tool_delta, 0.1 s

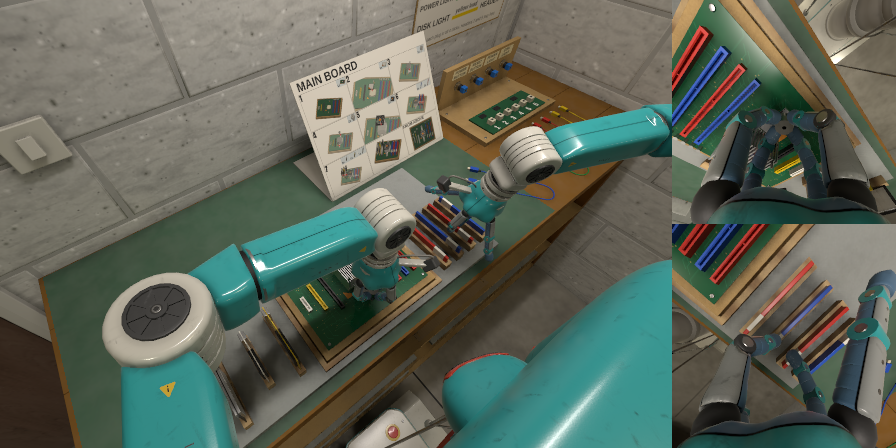R 242 562 431, -26 96 11, 77 13 62, 13, tips 0 -14 123, 95 0 110, 0 13 123, -90 0 114. L 61 582 293, 1 100 1, 64 0 -77, 14, tips 0 14 122, 14 0 123, 0 -13 123, -14 0 123. Base. Camera 1521, -1 79 61, 100 2 0

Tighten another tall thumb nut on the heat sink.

R500500500500500500501t500500500i502500498m500500500r496500496 L500500500499500559486t500492496i488500494m500513494r513500494 B500500500
